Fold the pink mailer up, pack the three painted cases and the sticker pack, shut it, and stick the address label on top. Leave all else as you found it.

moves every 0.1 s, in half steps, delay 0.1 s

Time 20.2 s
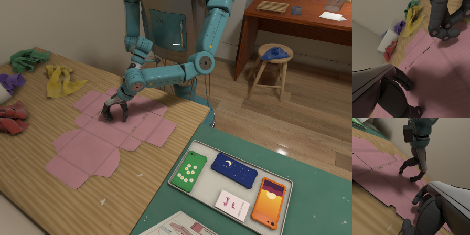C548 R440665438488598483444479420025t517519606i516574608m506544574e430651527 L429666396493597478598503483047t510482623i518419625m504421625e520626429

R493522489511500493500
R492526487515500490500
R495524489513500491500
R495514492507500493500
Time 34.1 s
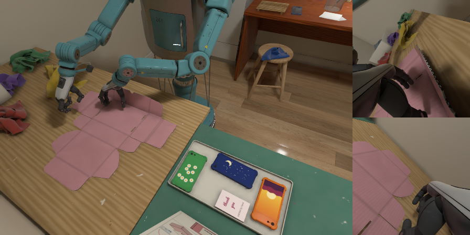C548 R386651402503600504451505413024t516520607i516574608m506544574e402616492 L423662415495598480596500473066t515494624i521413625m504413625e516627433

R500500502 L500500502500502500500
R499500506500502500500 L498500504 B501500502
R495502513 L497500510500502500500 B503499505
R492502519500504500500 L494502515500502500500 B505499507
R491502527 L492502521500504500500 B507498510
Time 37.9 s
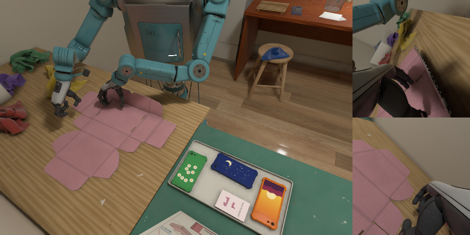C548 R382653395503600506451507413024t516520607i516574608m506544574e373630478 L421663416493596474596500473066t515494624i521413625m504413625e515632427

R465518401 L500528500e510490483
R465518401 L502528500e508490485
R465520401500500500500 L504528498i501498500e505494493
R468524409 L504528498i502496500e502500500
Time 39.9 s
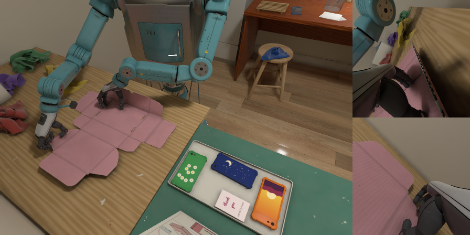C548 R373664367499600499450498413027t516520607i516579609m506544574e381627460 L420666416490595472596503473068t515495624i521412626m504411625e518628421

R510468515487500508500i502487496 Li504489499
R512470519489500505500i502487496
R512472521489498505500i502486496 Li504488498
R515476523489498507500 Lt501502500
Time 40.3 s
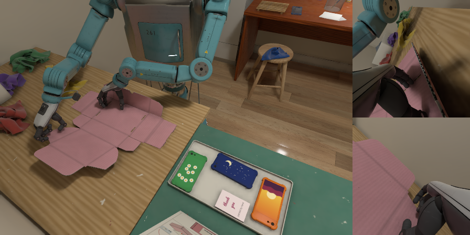C548 R374655369493599488450486414026t516520607i516578608m506544574e379629466 L420666416490595472596503473068t515495624i521412626m504411625e518628421

R515480525489500507500i503485495
R512492517
Ri502488496 Li503494500
Li503495500
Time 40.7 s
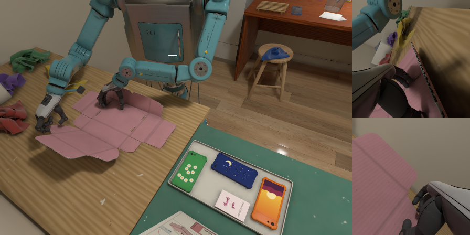C548 R376650372489597480451477416023t516520607i517572606m506544574e378631471 L420666416490595472596502473071t514495624i522407625m504411625e518628421

Lt503502500i502496500
R504510500502496500500i501492498 Lt503502501i502496500
R491508491506484497500i501493498 Li502497500
R477504478511472495500i501494499 Li502498500
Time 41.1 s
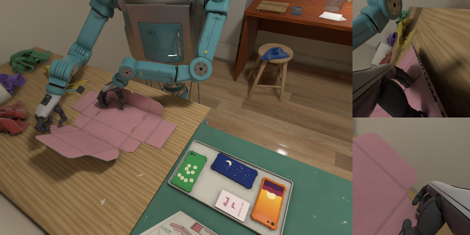C548 R375650372489597481452478415023t516520607i517571606m506544574e377631471 L419666416490595472596502473071t514496624i522407625m504411625e518628421

R467500473511466495500 Lt504502500
R465498472510466497500i499504502 Lt502498500i500502501m500501500
R467508477510466497500i499508503 Lt502492500i500507501m500503500
R472522485512466497500i499508502 Lt502486500i500511501m500505500
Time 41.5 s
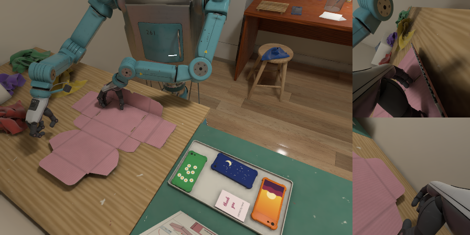C548 R370651367496599487474487404021t516520607i517568606m506544574e373625468 L419666416490595472596502473071t513496624i521408625m504411625e517628421

R473530489512466499500 Lt502488500i500510500m500503500
R475530489510468499500 Lt502492500i501507500
R477530489510468499500 Lt503495500i501506500m500499500
R479532488512466499500 Lt503496501i501505501
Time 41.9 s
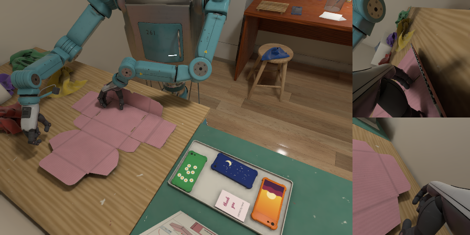C548 R364656366499600495498495400024t516520607i517574608m506544574e371619463 L419666416490596472596502473068t512494624i520408625m504415625e517628421

R483536492512466501500 Lt503497501i501504501
R489542495512468503500 Lt503498501m500499500
R492548497512468503500 Lt503499500i501503500
R496546498512470503500 Li501502500m500498500
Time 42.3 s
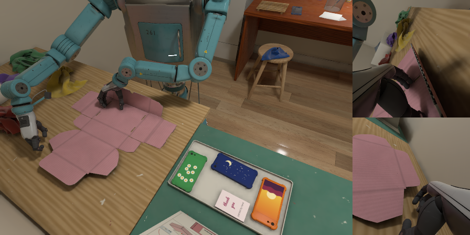C548 R361664365499600504523504403024t516520607i517574608m506544574e374614455 L419666416490595472596502473068t512495624i520409625m504414625e517628421

R505530511508480503500 Lt503500500
R511512525
R514506533
R513498529t500498500i499502500
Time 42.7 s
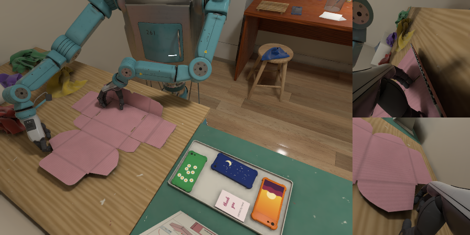C548 R363669369497600508534509406024t516520607i517574608m506544574e376613452 L419666416490595472596502472069t512495624i520409625m504412625e517628421

R513476525t500497500i499503500
R510452521
R513442523e471490529
R515442527e471488531
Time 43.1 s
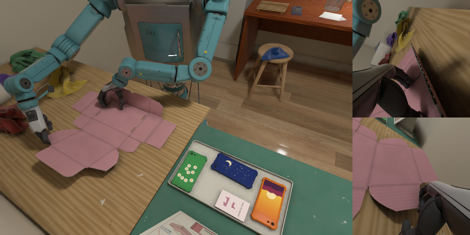C548 R365661374497600508533509406029t516517607i516578608m506544574e371616460 L419666416490596472596502472070t512495624i520409625m504412625e517628421

R522448534500500500500i500498500
R528454537500504498500t500503500i500497500 Li501501501
R530468535502514496500t501505500i501495500
R529482527501522492500 Lt503500501
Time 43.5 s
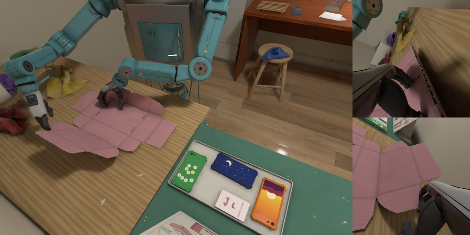C548 R370650381498600507530508405028t516518607i516578608m506544574e365615468 L419666416490596472596502472070t512495624i520409625m504412625e517628422

R526494519499528488500i501495500
R525500511498532486500t500499499i501498499
R525502505498536486500t500505498i501492497m500500499
R524504501496536486500t500512496i502487494m500500497 Li501501500
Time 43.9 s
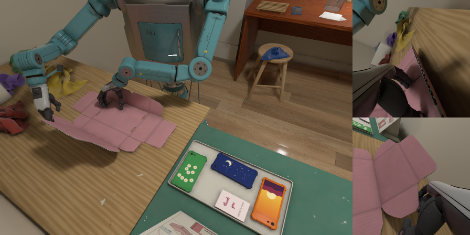C548 R376647386507600506508505400023t517521606i516574608m506543573e363617475 L419666416490596472596502472069t512496624i520410625m504412625e517628421

R522506498494534487500t501517495i503483492m500500497 Lt503497500i501503500m500501500
R520506496494532487500i502487494m500500497 Lt503496500
R514504496497520490500t502511497i502487495m500500497 Lt503497500
Rt501508498i501491498m500500497 Li501502501
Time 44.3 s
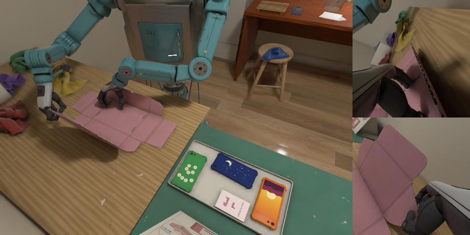C548 R380647386517599499484502401000t518537602i519560602m506543567e364620478 L419666416490596472596502473069t512496624i520409625m504413625e517628422

R504506496t501505499i501494500m500500497 Lt503498501
Rt500503500i500496501m500501498 Lt503499501m500499500
Rt500501500i500497501m500501498
Rt499499501i500499501m500501499 Li502501500
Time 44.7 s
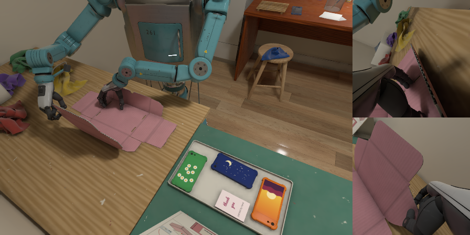C548 R380647386517598498483502402000t519539603i519558605m506544564e365621479 L419666416490595472596502473069t512496624i520410625m504413625e517628422

Rt499497502i500500501m500501499
Rt499499502i500499501m500501500
Rt500498502i500500502m500500502
Rt500491502i499508502m500499509
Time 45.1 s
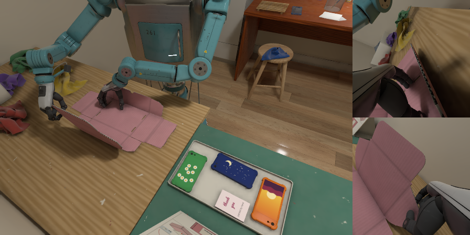C548 R380647386518598499483502401000t518537605i519558606m506545563e365621479 L419666416491595472596501473069t513495624i520409625m504412625e517628422

Ri499510502m500499510
Ri499510501m500500510 Lt503500500
Ri499506500m500501508
Ri500499499m500501509
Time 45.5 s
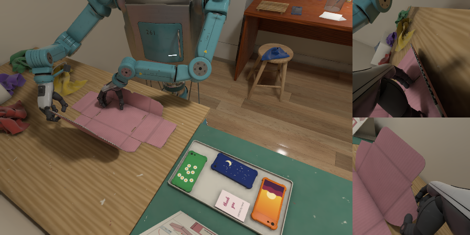C548 R380647386517598498483501401012t518529606i517568608m506544572e365621479 L419666416491595472596501473070t513496624i520409625m504412625e517628422

hold
Ri500496499
Ri501495499m499501505
R506510497502500500500t500501500i500498499m499500503
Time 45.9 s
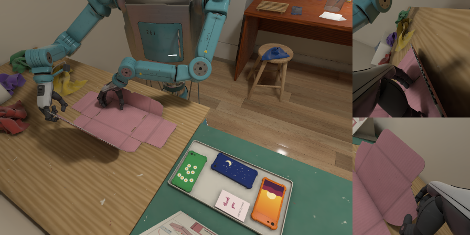C548 R380646386517598498483501402013t518528606i517569609m507544576e364621479 L419666416490595472596502473070t513496624i520410625m504412625e517628422

R508510497500506498500i501497499m499500499 L509532493
R511510495500514496500t500506498i501493497m500500497 L509534495e508502497
R513510492500520496500t501512495i503487494m500500497 Le508500497
R515510492498522496500t501516492i503484491m500500497
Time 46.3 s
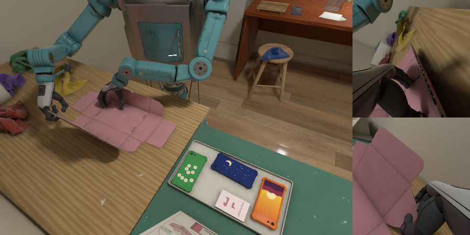C548 R380647385518598496475501403008t518532606i518566607m506543573e365622479 L419666416490595472596502473070t512496624i520410625m504412625e517628421

R513508494498516496500t501510495i502489494m500500497
Rt501507497i502491495m500500497 L509534495
Rm500500497
Rt501510497i502488495m500500497
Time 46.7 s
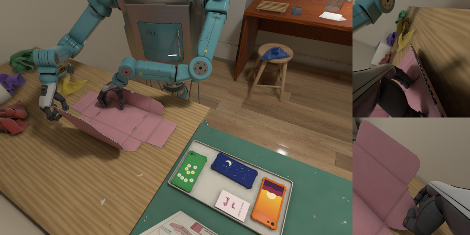C548 R382647384519598493466500406000t519541601i519558604m506543568e367624479 L419666416490595472596502473070t513496624i519410625m504412625e518627420

Rt501510496i502487494m500500497
Rt501510496i502486494m500501498
R506494499t502512494i503486493m500501498
R509474505498500500500i503485492
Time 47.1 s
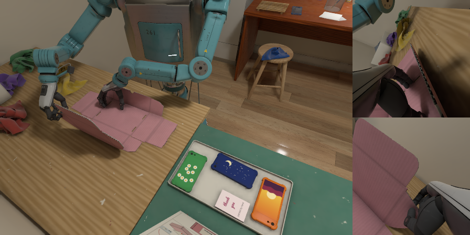C548 R382647384519598493466500406000t518542603i519557606m506544564e367624478 L419666416491595471596501473070t512496624i519410625m504412625e518627421

R513458511492500503500t502514492i503485491m500501499
R516456516490500503500
R519460522490502503500t502515491i503484490
R519462528486502504500
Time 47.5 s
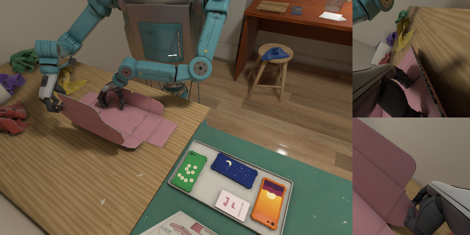C548 R384639388518598488465495406000t518542604i519556607m506545563e365622480 L419666416491595472596501473070t513496624i519410625m504412625e518627420

R522466534485502506500t503516490i503483489
R524470536483502506500
R519480524486502504500
Rt503517488
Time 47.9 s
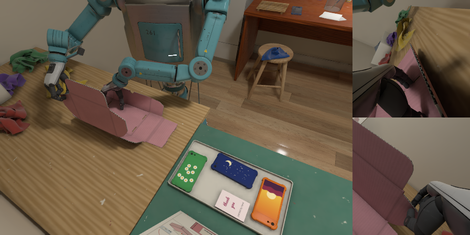C548 R388633395513596477463483408000t518542605i519556608m506545563e363622488 L419666416491595471596501473070t513496624i519410625m504412625e518627420

R504496498498500500500
hold
Rt503516489i503484489
R495502492502488500500t501507496i501492496
R487512487506472501500t500499500i500500501
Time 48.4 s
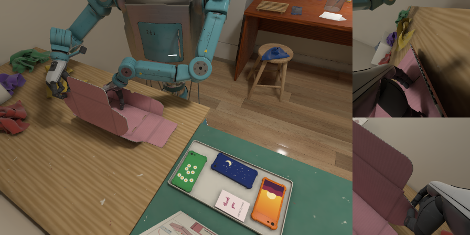C548 R389632396513596475463482409000t518542605i519556608m506545563e363623490 L419666416491595471596501473070t513496624i519410625m504412625e518627420

R478518486510464503500i500501500
R472520487510464503500t499498500i500502500
R473520489508464501500t499498500i500502499
R475518489506462503500t500496500i500503499
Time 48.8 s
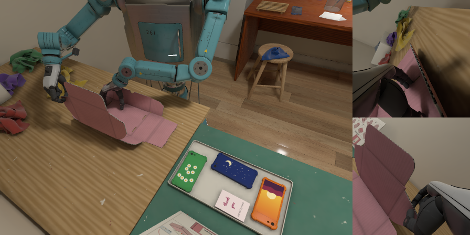C548 R386635394516598485485487402000t518540606i519558609m506545563e360618490 L420666416491595471596501473070t513496624i519410625m504412625e518627421

R479514490504462504500t500488500i499509499m500499505
R481512490502462504500t499485501i498515498m500498507
R483510490502462504500t498484501i497520498m500498508
R483510490502462504500t499489501i498516498m500500506
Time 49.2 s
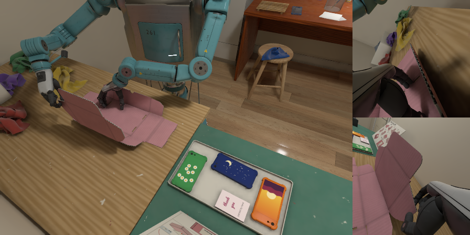C548 R381638393517598493514491401011t517530606i518568608m506544567e358615487 L419666416491595471596501473070t513496624i519410625m504412625e518627421

R485508492502462502500t500493500i499511498m500501504
R489508493502462502500t500497500
R491508495500462500500i500501500m500500502
R494506497500462500500i500497501m500500502
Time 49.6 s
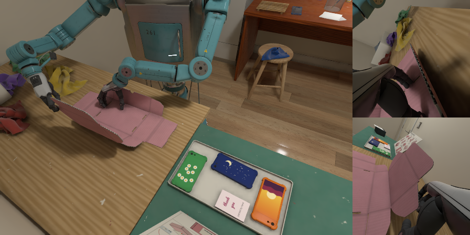C548 R378639392516599499541493409030t517519607i515585605m506543573e359614481 L419666416491595471596501473070t513496624i519410625m504412625e518627420

R498506498500472500500i500495501
Ri500494501
R498504500500498500500i500494501
R498502498i500495501
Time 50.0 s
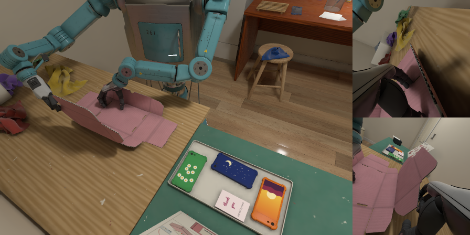C548 R378640392516599502558492419029t516518607i516581606m506543575e360613476 L419666416491595471596501473070t513496624i519410625m504412625e518627420

Ri500496501
Ri500497501
R496504498500488500500i500497500
R496504498500472500500
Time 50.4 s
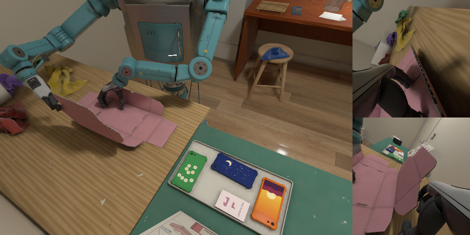C548 R378640392516599502558492419026t516519607i516576608m506543575e360613477 L419666416491595471596501473070t513496624i519410625m504412625e518627420

R496506500500464496500
R498508502499464492500
R500510504499464490500
R502510504501464490500
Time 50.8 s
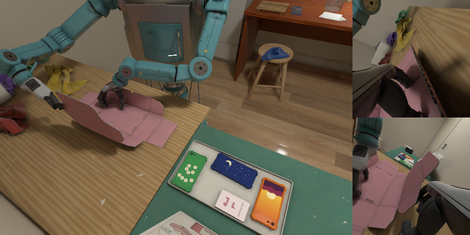C548 R377641393518598505575490434026t516519607i516575608m506543575e362612470 L419666416491595471596501473070t513496624i519410625m504412625e518627420

R500510504503462490500i500500499
R500512502503462492500i500501500
R502516498503462494500
R502518498504464496500
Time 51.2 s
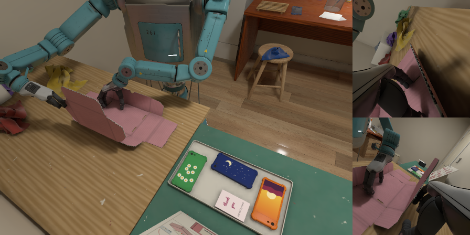C548 R378643394523597511589483457026t516519607i516575607m506543575e366609461 L419666416491595471596501473070t513496624i519410625m504412625e518627421

R515526486504476496500
R531538472503492494500t500501500i500499500
R544548463502504496500t501506500i501494500
R548552458502514498500t501510500i501492500
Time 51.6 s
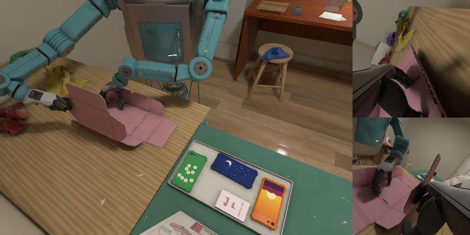C548 R382648392526595518594479473026t516519607i516575607m506543575e374605449 L419666416491595471596501473070t513496624i519410625m504412625e518627420

R547558457500520498500t500505499i500495499m500500498
R547562457500526500500t501510496i502491496m500500497
R540568463500530502500t502516493i503485493m500500497
R533572470500532504500t502516494i503486494m500500497
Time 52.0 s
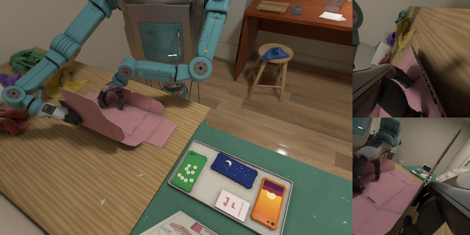C548 R392659383530594515589478461013t517527606i518566606m506543573e380610446 L419666416491595471596501473070t513496624i519410625m504412625e518627420

R527548491496524502500t502512496i502489497m500500497
R526508517490512499500t499491504i498508506m500500499
R526482537486506498500t499487505i498510506m500500504e458552591
R530472551480504502500t499485506i498511506
